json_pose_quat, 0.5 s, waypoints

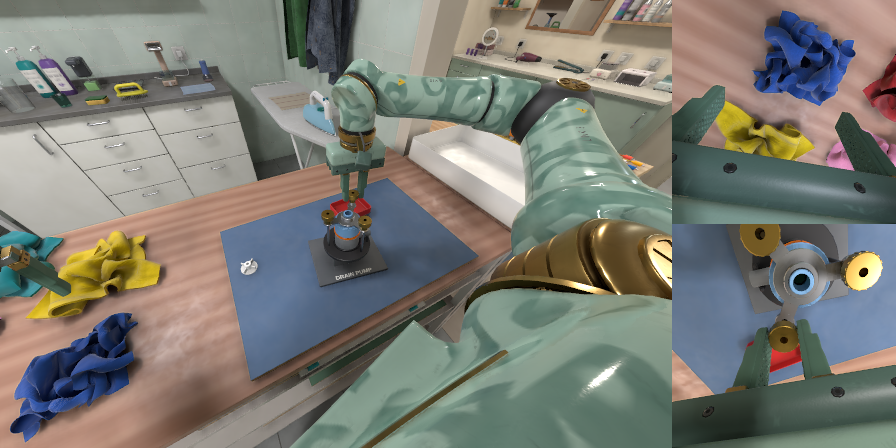R 425 -345 190, 0 0 -100, 38 92 0, 26. L 525 222 206, 0 0 -100, 0 100 0, 110. Base. Head -40 46. Camera 133 -52 514, 54 -44 -72, -64 -77 0
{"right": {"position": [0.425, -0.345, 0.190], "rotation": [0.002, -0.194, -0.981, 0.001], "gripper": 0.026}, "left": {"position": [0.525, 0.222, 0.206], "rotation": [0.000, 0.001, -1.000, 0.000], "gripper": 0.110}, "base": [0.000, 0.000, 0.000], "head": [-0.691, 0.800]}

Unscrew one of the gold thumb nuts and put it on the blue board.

{"right": {"position": [0.460, -0.335, 0.250], "rotation": [-0.001, -0.464, -0.886, 0.001], "gripper": 0.000}, "left": {"position": [0.524, 0.222, 0.206]}, "head": [-0.688, 0.800]}
